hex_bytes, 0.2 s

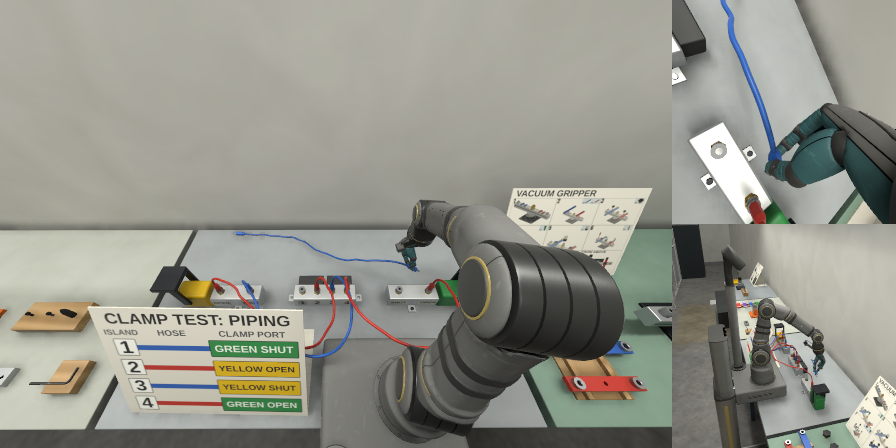R 218 573 344, 21 86 -46, -18 49 85, 2, tips 12 29 104, 13 49 105, 5 38 53. Base. Camera 700, 0 75 66, 100 0 0

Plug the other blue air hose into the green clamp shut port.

83F7D17D77DD8FB67BFF6800800800800800800800800800800800800
